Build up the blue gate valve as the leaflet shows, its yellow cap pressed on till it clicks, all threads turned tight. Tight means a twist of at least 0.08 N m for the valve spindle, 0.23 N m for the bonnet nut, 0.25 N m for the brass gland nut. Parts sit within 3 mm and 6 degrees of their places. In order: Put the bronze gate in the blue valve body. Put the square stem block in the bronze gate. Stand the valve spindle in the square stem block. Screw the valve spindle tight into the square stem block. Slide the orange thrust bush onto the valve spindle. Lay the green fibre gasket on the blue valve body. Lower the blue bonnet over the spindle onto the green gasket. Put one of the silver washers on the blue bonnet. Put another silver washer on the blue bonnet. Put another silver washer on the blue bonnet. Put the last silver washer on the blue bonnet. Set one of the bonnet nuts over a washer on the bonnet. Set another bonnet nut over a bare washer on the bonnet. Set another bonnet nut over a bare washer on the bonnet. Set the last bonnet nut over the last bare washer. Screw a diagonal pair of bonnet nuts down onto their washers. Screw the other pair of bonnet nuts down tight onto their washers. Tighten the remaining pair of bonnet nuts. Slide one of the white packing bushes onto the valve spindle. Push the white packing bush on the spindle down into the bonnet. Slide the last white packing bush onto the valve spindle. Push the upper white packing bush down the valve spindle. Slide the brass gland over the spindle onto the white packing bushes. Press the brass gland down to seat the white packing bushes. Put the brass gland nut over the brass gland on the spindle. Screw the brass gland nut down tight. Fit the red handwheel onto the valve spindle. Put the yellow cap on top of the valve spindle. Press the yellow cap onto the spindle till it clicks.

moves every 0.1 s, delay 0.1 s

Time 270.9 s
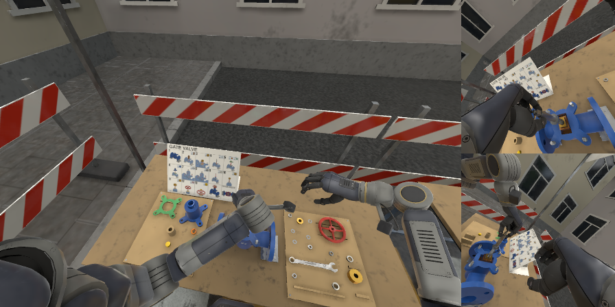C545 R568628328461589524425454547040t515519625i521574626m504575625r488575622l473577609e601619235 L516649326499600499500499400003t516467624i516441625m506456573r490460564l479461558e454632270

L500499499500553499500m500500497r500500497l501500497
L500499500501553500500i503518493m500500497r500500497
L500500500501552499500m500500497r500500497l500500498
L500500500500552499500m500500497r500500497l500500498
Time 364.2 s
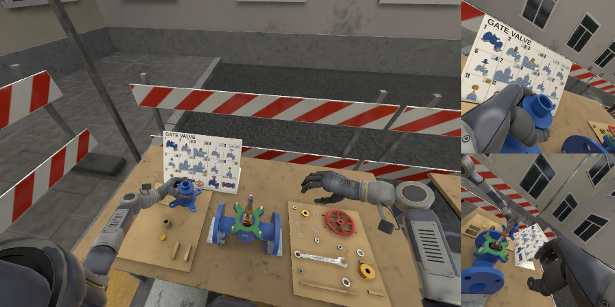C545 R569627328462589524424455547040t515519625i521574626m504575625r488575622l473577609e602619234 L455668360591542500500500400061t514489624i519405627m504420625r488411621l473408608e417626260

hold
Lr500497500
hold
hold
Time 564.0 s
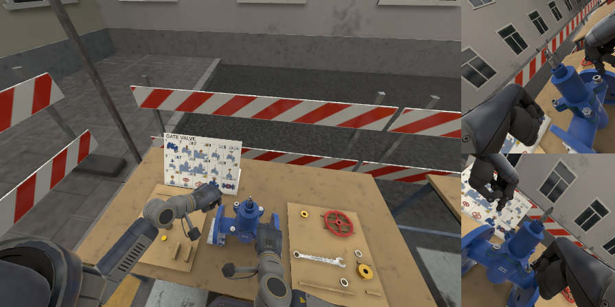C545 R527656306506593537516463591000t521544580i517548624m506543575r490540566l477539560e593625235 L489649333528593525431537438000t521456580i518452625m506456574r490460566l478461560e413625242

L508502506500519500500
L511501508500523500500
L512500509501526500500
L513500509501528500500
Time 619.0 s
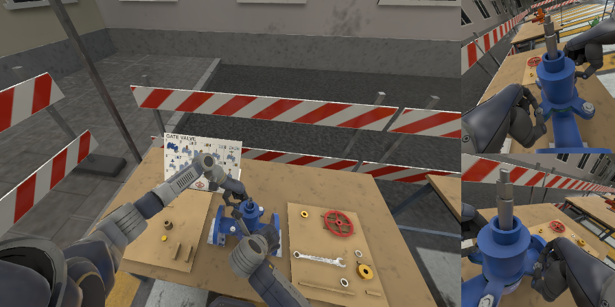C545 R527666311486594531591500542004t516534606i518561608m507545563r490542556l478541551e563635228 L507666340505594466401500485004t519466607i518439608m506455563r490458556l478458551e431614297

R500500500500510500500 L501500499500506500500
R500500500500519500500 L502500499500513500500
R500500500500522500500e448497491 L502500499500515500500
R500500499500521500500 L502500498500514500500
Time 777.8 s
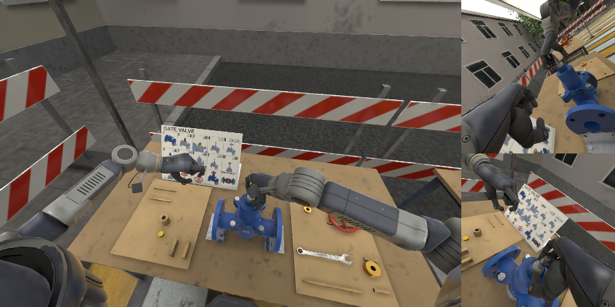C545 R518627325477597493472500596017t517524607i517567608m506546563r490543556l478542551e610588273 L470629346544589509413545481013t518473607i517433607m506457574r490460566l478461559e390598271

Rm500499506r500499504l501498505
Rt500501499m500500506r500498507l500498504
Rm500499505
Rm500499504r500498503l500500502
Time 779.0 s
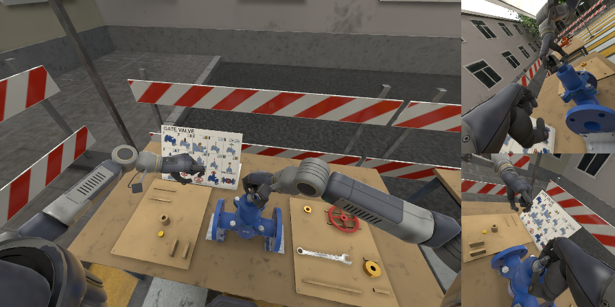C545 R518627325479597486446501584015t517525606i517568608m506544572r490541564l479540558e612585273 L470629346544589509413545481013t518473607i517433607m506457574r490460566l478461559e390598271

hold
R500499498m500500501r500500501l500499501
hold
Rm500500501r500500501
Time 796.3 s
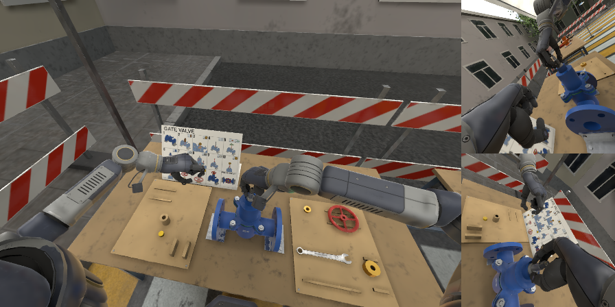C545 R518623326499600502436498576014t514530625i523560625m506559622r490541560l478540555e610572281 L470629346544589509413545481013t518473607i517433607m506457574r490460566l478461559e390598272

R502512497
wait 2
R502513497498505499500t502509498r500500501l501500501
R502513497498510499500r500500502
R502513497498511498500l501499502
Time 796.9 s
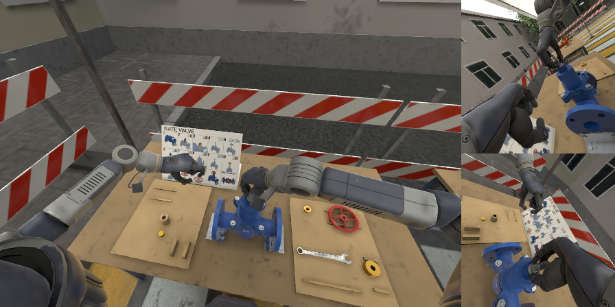C545 R518623326499600502439498580015t513529625i523560625m506559622r490541561l479540555e610572281 L470629346544589509413545481013t518473607i517433607m506457574r490460566l478461559e390598272

R502513497498511498500
R502514497498512499500
R503514497498512499500i500498500e493507505
R503514497497512499500t504510498e493505506
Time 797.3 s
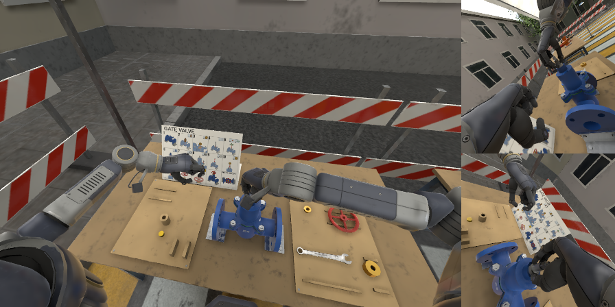C545 R518624326499600503454497589015t511529625i523559624m506559622r490541562l479539557e608575283 L470629346544589509413545481013t518473607i517433607m506457574r490460566l478461559e391598272

R503514498497512499500t505511498i500498500m500500502
R503514497498512499500t505512497
R503514497498512499500t506514497i499498500m500499502l500500499
Rt506514496i499498499m500499501r500500499
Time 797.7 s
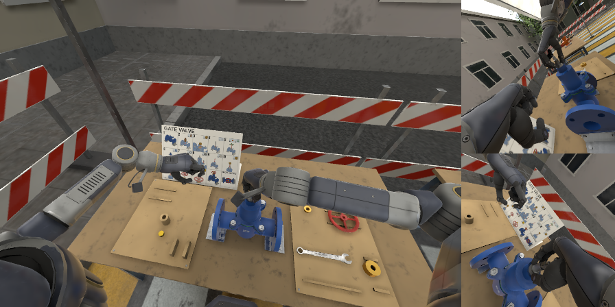C545 R518623326499600503469497595012t510530624i523557624m506559622r490541562l479539557e605576285 L470628347544589509413545481013t518473607i517433607m506457574r490460566l478461559e391598272

R503513497497503499500t506515496l500501499
Rt507516496i499497500m500499501l500501499
Rt507517495i499496499m500498501r500500499
Rt507518495m500497501l500500499
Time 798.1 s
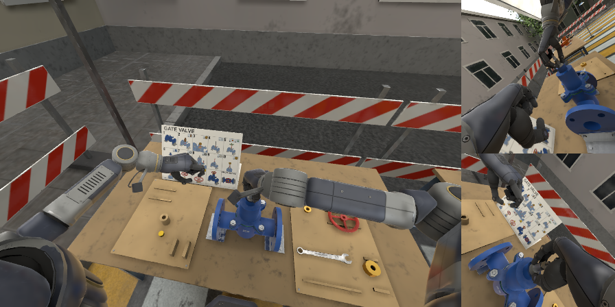C545 R518623326499600502473498596011t509531624i523556624m506558622r490541561l479540555e604576286 L470628347544589509413545481013t518473607i517433607m506457574r490460566l478461559e391598272

Rt507519494i499496499m500497500r500501498
Rt507520494i499495499l500500499
Rt507521493i499494498m500496499r500501498l500501498
hold
R502509497t507515496i499499500m500500501r500499501l501500501
R502505497t506502499i500508501m500508502r500498503l501498503
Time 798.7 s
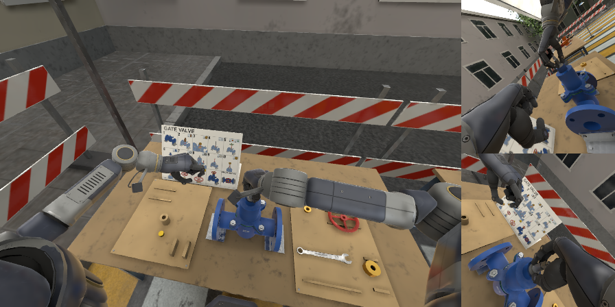C545 R518623326499600502473498596011t510531624i524557624m506558622r490542559l478541553e604577286 L470628346544589509413545481013t518473607i517433607m506457574r490460566l478461559e390598272

R502501498t505492500i500513501m500513503r500499503l500499503
R502498498t504490500i500514501m500513503
R501495499t503490500i500512501m500512503r500500502l500500502
R500493499t501496501i500504501m500504501
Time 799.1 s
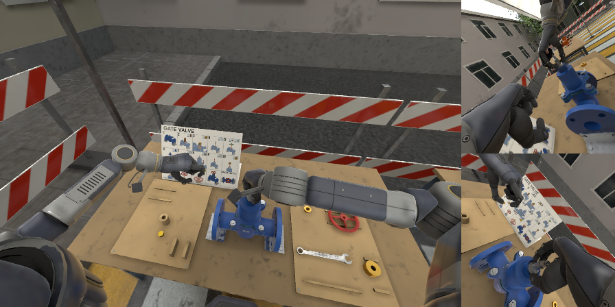C545 R518623325500600500474500596028t514526624i524569625m506569625r490541562l478540556e603576286 L470628346544589509413545481013t518473607i517433607m506457574r490460566l478461559e390597271

R500490498500497499500i500499500m500499500r500500502l500500502
R500486498500495499500t499501500i500498500m500498500r500500502l500500502e504490500
R501486498500495500500e503489499
R501486499500496501500r500500502e504491498
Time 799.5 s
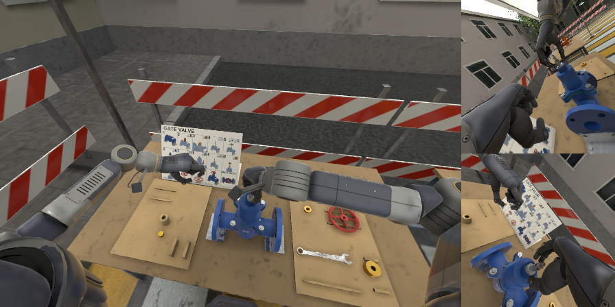C545 R518619325501600500470500595035t515521625i524572625m506572625r491541564l478539558e604573286 L470628346544589509413545481013t518473607i517433607m506457574r490460566l478461559e390597271

R501481499500495501500e504490498
R501476499500494500500e503488499
R500476499500494500500e501488500
R501479499500495500500e503489499
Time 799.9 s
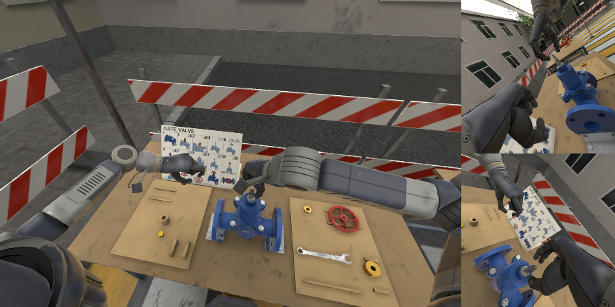C545 R518610325500600500462500593034t515522624i524572625m506571626r491541566l478539559e605568285 L470629346544589509413545481013t518473607i517433607m506457574r490460566l478461559e390598270

R501486499500497500500
R501493499
R500497499500499500500
hold
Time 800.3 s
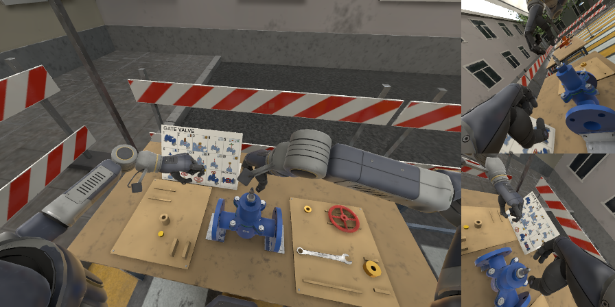C545 R518603325500600500458500591034t515522624i524572625m506571626r491541566l478539559e606564285 L470628346544589509413545481013t518473607i517433607m506457574r490460566l478461559e390597271

hold
hold
hold
R501509499501505500500t500504500i500495500m500494500
R501517499501509500500
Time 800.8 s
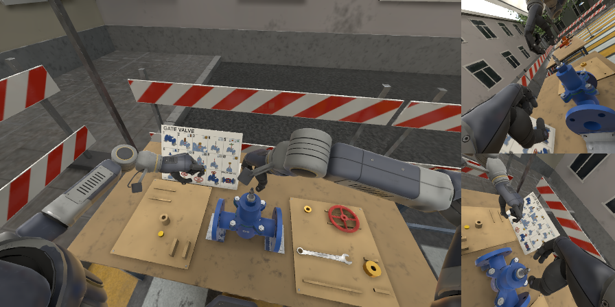C545 R518604325500600500458500591034t515522624i524571625m506571626r491541566l478539559e606564285 L470628346544589509413545481013t518473607i517433607m506457574r490460566l478461559e390597271

R500519498500509500500t500504500i500495500
R500517498500508500500t500499500i500499500
R500514499500506500500t501510498i499495499m500495498r500500499l501500499
R500513499500504500500t500502500i500499500m500500499r499500500l501500500
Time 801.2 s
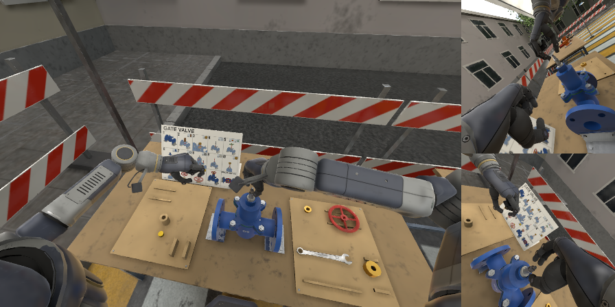C545 R518612325500600500471500596025t515526624i524566625m506565625r491541566l478539559e604568287 L470628346544589509413545481013t518473607i517433607m506457574r490460566l478461559e390597271

R501514499500503500500t501507499i500496499m500496499r500500499e499505500
R501514498500503500500t500498501i501501500m500502501r500500501
R501510499m500502501
R501505499i500502501
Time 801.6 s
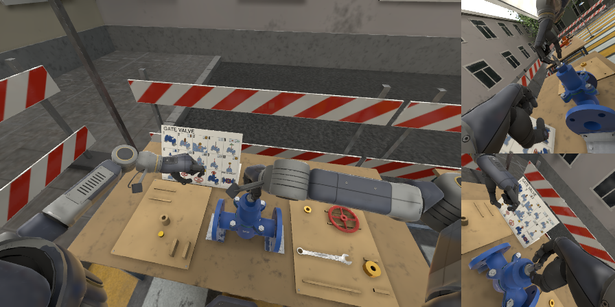C545 R518618325500600500475500597018t516531624i524564625m506563625r490540566l479539559e603571287 L470629346544589509413545481013t518473607i517433607m506457574r490460566l478461559e390598271

R501502499
hold
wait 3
R500501499t500503499i500497499m500498499
R500503499t501512497i499493498m500494498r500500498l500500499
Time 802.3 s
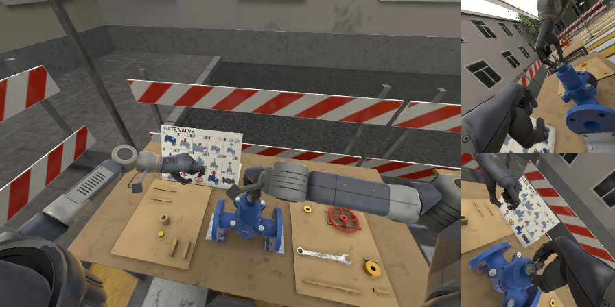C545 R518619325500600500475500597021t515529624i524565626m506565625r490540566l479539559e603572287 L470629346544589509413545481013t518473607i517433607m506457574r490460566l478461559e390598270

R501504499t500505499i500497499m500498499r500500499l500499500
R501503499t501512496i499494498m500495498r500500498l500500498
R501503499t501517494i499493498m500494497r500500497l500500497
Rl501500497
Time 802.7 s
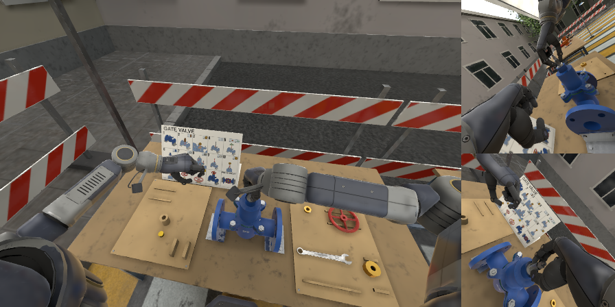C545 R518621325500600500475500597011t516535623i523560624m506561624r490540565l479539559e603573287 L470629346544589509413545481013t518473607i517433607m506457574r490460566l478461559e390598271

R501503500i499493498r500500497l501501498
Rt501514495m499495499r500500497l501501498
R501504500t501511497i499495499m499496500l500500498
Rt501508498i499497499m500498500r500500497l500500498
R501505500t500505499i500498500m501500500l500500498
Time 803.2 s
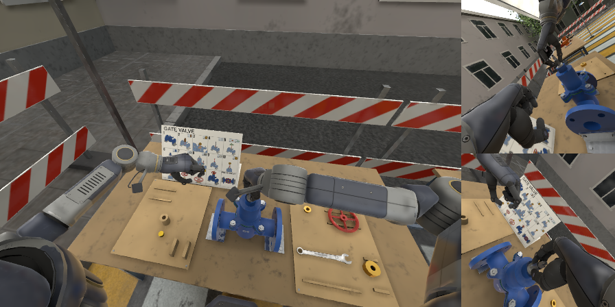C545 R518621325500600500475500597008t516536623i523559624m506559623r491540560l479540554e603574287 L470629346544589509413545481013t518473607i517433607m506457574r490460566l478461559e390598271

R501505500t500503500i500499500m500502501r499501497l500501498
R501504500t500501500i500501500m500502501
R501503499t499500500m500502501r499502499l500501500
R501503499i500502501r500501501l500500501
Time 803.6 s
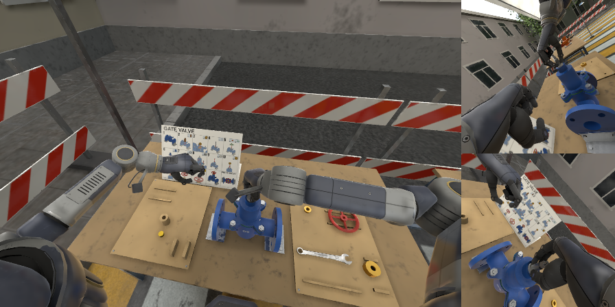C545 R518622325500600500475500597011t516535624i523559625m506561624r490541557l479541552e603574287 L470629346544589509413545481013t518473607i517433607m506457574r490460566l478461559e390598271

Ri500500501r500500503l500500502
Rr500499503l500499503
Rt500498501i501500500r500499503
Rr500500503l501499503
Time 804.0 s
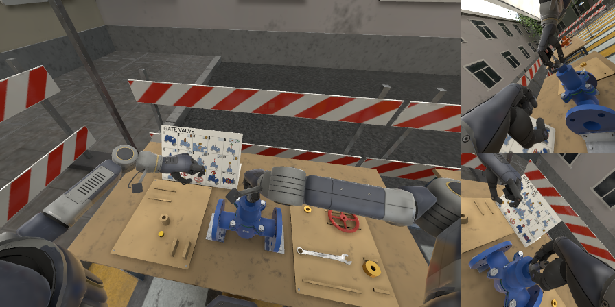C545 R518623325500600500475500597012t515534623i523561625m506562625r490541560l478541554e603575287 L470629346544589509413545481013t518473607i517433607m506457574r490460566l478461559e390598271

Rr500500503
Rl501500502
hold
R501502499r500500501l500500501
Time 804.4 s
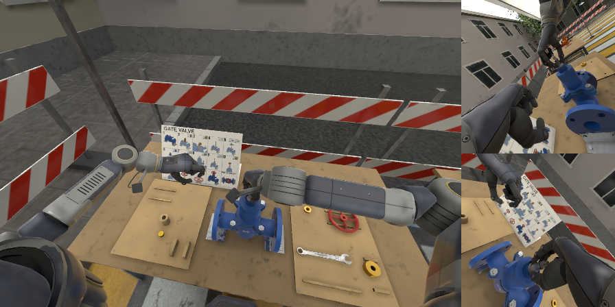C545 R518623325500600500475500597014t515532624i524561625m506562625r490541563l479540557e603575287 L470629346544589509413545481013t518473607i517433607m506457574r490460566l478461559e390598271

hold
Ri499500500
R501501499t500499500i500502500m500502501
R501500499t500496500i500506500m500505501r500499501l500500501
R501498499t500494500i500508500m500507501r500500502
R501497499t499494500m500507501r500500502l500500501
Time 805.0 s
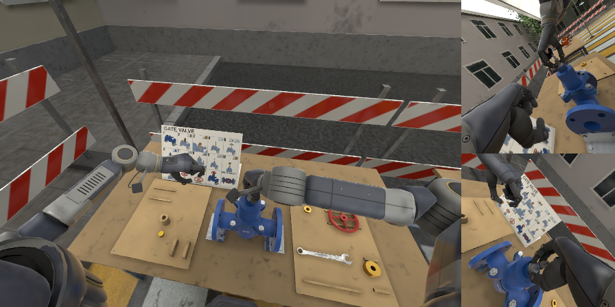C545 R518623325500600500475500597021t515529625i524565625m506565625r490540565l478539558e603575287 L470629346544589509413545481013t518473607i517433607m506457574r490460566l478461559e390598271

R500495498r500500501
R500493498500498500500m500501500
R501488498500494500500e504491498
R501484499500492501500e507488496
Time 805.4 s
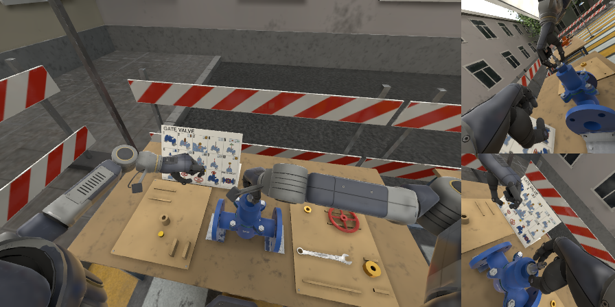C545 R518620325500600500473500596030t515524625i524569625m506570626r490540566l478539559e603574287 L470629346544589509413545481013t518473607i517433607m506457574r490460566l478461559e390598270

R501487499500492502500
R502492499498492504500
R501495500496490508500
R502496500495487511500
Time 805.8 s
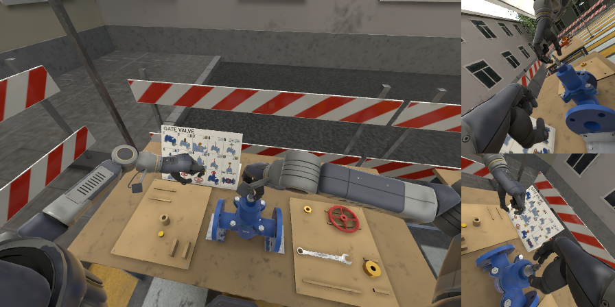C545 R518615325496600497460501592030t515524625i524569625m506570626r490540566l478539559e607571284 L470629346544589509413545481013t518473607i517433607m506457574r490460566l478461559e390598270

R502496500495487511500
R502497501495489510500
R501498500496492507500
R500499499498496503500
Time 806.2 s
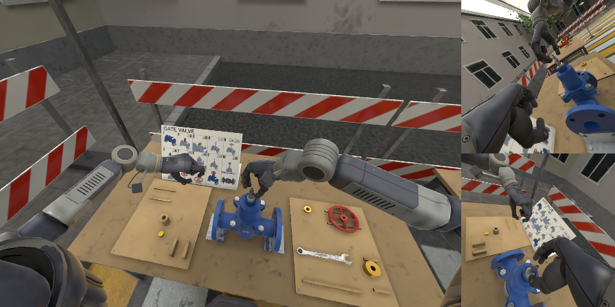C545 R518614325482598488444500583030t515524625i524569625m506570626r490540566l478539559e612576276 L470629346544589509413545481013t518473607i517433607m506457574r490460566l478461559e390598271

R500499499
R500499499
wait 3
Rt500499500i500502501m500499499
Rt500492501i499511502m499491494
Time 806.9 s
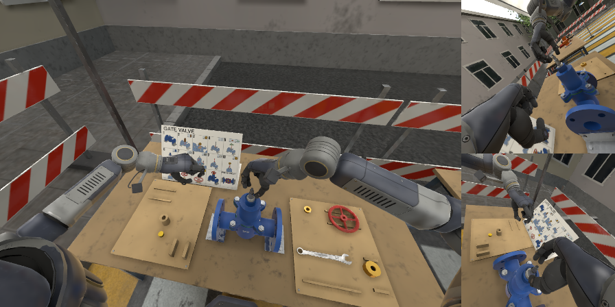C545 R518614325481597486443500582030t515524625i524569625m506570626r490540566l478539559e612577276 L470629346544589509413545481013t518473607i517433607m506457574r490460566l478461559e390598270

Rt500479502i496523502m499478477
Rt501470499i494530498m500477462
Rt501473497i494524496m502487462
Ri495513496m501497476
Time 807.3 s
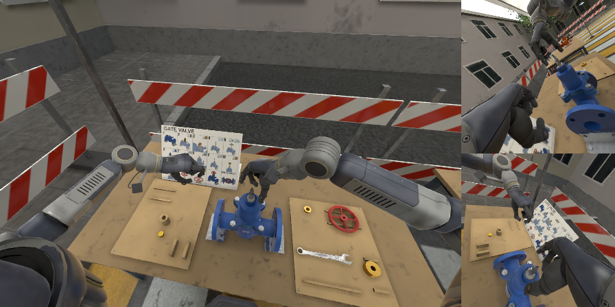C545 R518614325481597486443500582056t515500626i519597626m506545594r490540566l478539559e613577276 L470629346544589509413545481013t518473607i517433607m506457574r490460566l478461559e390598270

Rt500492498m500498490
Rm500499494
hold
hold
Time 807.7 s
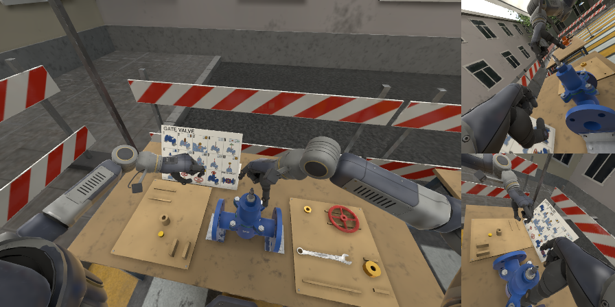C545 R518614325481597486443500582071t515488623i515605623m506543576r490540566l478539559e613577276 L470629346544589509413545481013t518473607i517433607m506457574r490460566l478461559e390598270

hold
hold
R500500499500498501500t500512501i500486502
R500500499500496501500t500516501i500481497
R501500499500494500500t500515498i500484494
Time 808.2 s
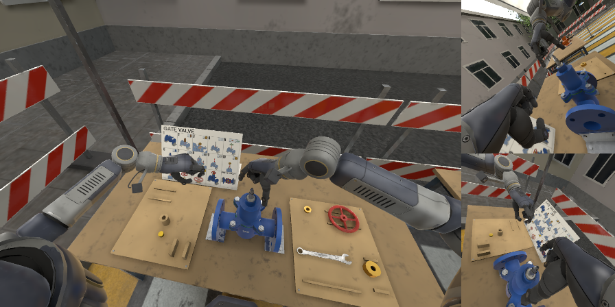C545 R518614325480597486441500581061t515494624i515597625m506544574r490540566l478539559e613577276 L470629346544589509413545481013t518473607i517433607m506457574r490460566l478461559e390598270

R501501499500494500500t500511493i501487484e500498501
R500504499500496500500t500512484i501489486
R500506499t500510485i501490491
R500508498t501510489i500497497
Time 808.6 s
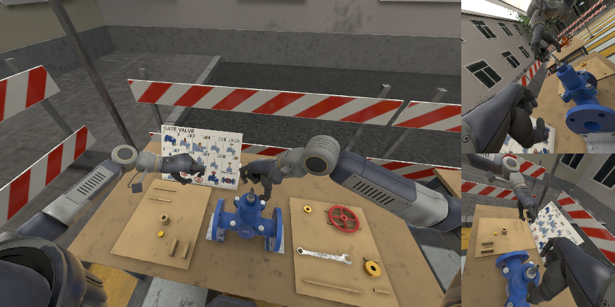C545 R518615325481597484435500576032t516513613i516577609m506544574r490540566l478539559e612577276 L470628346544589509413545481013t518473607i517433607m506457574r490460566l478461559e390598270

R501510498t500504496i500497500
R501511499t500504499
R500510499i500497499
R500509499t501508498i501492497m500500497r500500498l501500498
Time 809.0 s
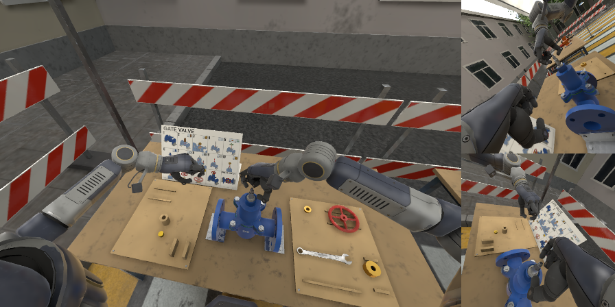C545 R518620325481597484435500576024t516519606i516573608m506544574r490540566l478539559e612580275 L470628346544589509413545481013t518473607i517433607m506457574r490460566l478461559e390598271

R501509499t501500500i500498500m500500499r500499500l501500500
R501507499t501499500i500503501m500500501r500500501
R501504499t500497501r500500501
R500502499l500500501
